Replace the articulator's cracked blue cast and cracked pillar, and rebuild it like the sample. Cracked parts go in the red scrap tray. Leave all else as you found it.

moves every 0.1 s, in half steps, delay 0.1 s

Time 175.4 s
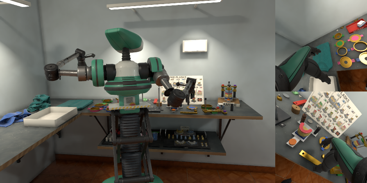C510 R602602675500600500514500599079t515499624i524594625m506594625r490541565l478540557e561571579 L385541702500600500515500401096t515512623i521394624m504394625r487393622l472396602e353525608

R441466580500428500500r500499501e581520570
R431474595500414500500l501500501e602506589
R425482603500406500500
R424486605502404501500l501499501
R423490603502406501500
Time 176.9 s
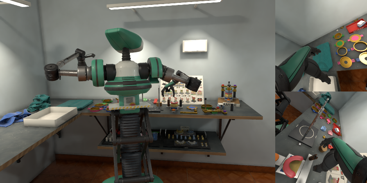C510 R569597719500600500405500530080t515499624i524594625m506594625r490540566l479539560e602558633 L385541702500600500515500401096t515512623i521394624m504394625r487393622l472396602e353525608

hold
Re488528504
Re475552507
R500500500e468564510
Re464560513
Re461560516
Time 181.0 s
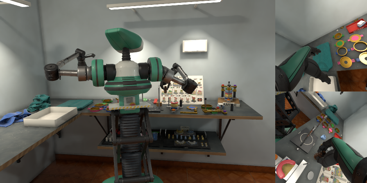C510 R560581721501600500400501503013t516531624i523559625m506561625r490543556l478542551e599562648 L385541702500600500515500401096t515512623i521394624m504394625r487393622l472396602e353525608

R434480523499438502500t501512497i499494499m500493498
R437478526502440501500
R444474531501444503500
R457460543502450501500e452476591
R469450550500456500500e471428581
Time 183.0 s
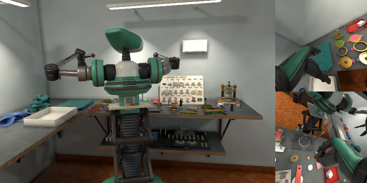C510 R535558747500600500437500422013t516531624i524558625m506560625r490543556l478542551e576522693 L385541702500600500515500401096t515512623i521394624m504394625r487393622l472396602e353525608

R411552552500574500500t500503499i499498499m500498499r500500501l500500501
R400560558499586502500r500500502l501499502e490516509
R395562561499590502500t500508498i499497499m500497499r500499502e491514505
R393562560502590501500t501513496i499495498m500494497r500500501e488512508
R393564560502590501500t501514495i499494498r500500499l500500499e479512513
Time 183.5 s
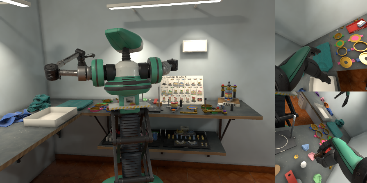C510 R513570760501600499403500475014t516530624i523558625m506560625r490542558l479541552e573526696 L385541703500600500515500401096t515512623i521394624m504394625r487393622l472396602e353525608

R392562562502592501500t501514496i499493498m500492497l500501499e469504518
R392562562502592501500r500501498e451494525
R393566560502592501500l500501499e430490534
R391562561502590501500e406480535
R393566560503590499500e378482534
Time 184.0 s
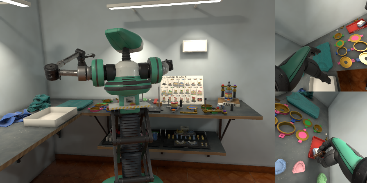C510 R487587775501600498414502551013t516531624i523558625m507560625r490543556l478542551e562526702 L385541702500600500515500401096t515512623i521394624m504394625r487393622l472396602e353525608

R398560560503586499500e358492526
R408554555504578500500e353518515
R429542542504562500500e377538504
R452528528503544499500
R476514516503524499500
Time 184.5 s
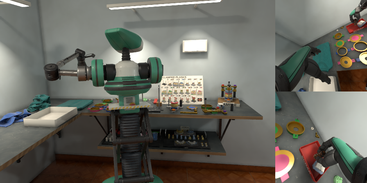C510 R463601788500600499465501594013t516531624i523558625m507560625r490543556l478542551e529528707 L385541703500600500515500401096t515512623i521394624m504394625r487393622l472396602e353525608

hold
hold
hold
hold
R496508498
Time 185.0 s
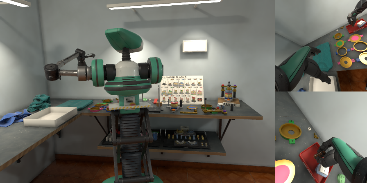C510 R460603790500600500475500597013t516531624i523558625m507560625r490543556l478542551e522531706 L385541702500600500515500401096t515512623i521394624m504394625r487393622l472396602e353525608

R494520498
R493538495
R495548496
R499552497
R500544500
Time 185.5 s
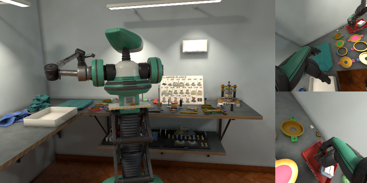C510 R459611789500600500475500597013t516531624i523558625m507560625r490543556l478542551e520535705 L385541702500600500515500401096t515512623i521394624m504394625r487393622l472396602e353525608

R500528500
R500514500
R500506500
hold
hold
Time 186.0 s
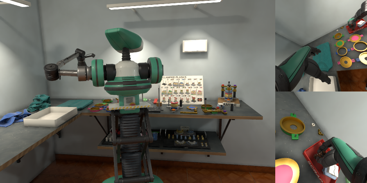C510 R459616789500600500475500597013t516531624i523558625m507560625r490543556l478542551e518540704 L385541702500600500515500401096t515512623i521394624m504394625r487393622l472396602e353525608

Rt500510497i499496499m499495498
R500504500t500503499i500499499m500498499
Rt500499500i500501500m500501500
Rt500499500i500501500
Rt500499500i500502500m500502500
R501498498t500498500i500503500m500503500
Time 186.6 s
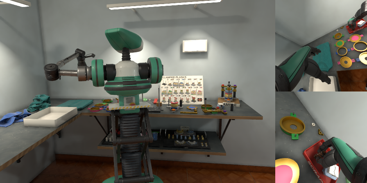C510 R458616789500600500475500597016t516529624i523559625m507561625r490543556l478542551e517540704 L385541702500600500515500401096t515512623i521394624m504394625r487393622l472396602e353525608

R501488498t500494500i500508500m500508500r500499501l500499501
R501476498t499489500i500514500m500512500r500500503l500500503
R505458498500502500500t499485500i500518500m500516500r500499504l500499503
R513446495t499483500i500519500m500517500r500497504l501498506e530452510
R534442486500506500500t500482500i500518500m500518500r500498506l501498504e556440510
